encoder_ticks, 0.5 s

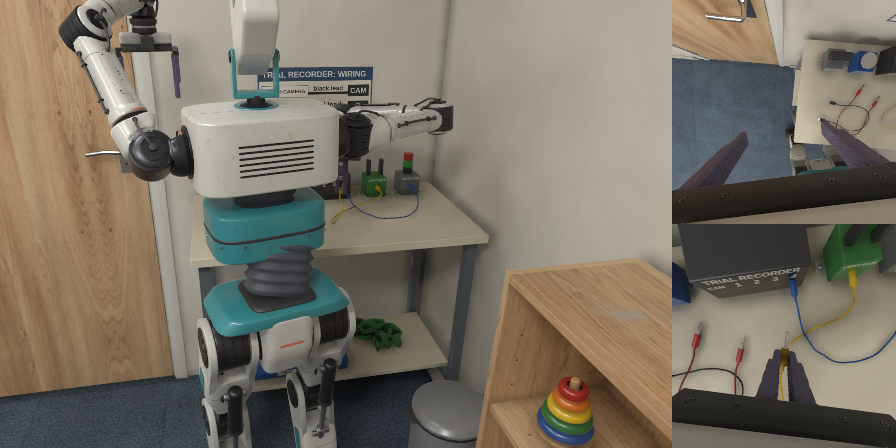R joints 100 81 -105 125 79 -83 75, 385 -378 96, 14 -9 -99, -51 -86 1, 12. L joints 145 18 -129 65 -39 100 -147, 484 174 422, 0 0 -100, 0 -100 0, 128. Torso joints 388. Base. Camera -1088 358 701, 82 -40 -41, -43 -90 2
3183,2969,855,3465,2943,1106,2902,12,3697,2257,585,2789,1610,3191,379,128,388,0,0,2048

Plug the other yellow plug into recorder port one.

3144,2793,800,3287,2946,1243,2721,0,3697,2257,585,2786,1611,3194,378,128,386,0,0,2048
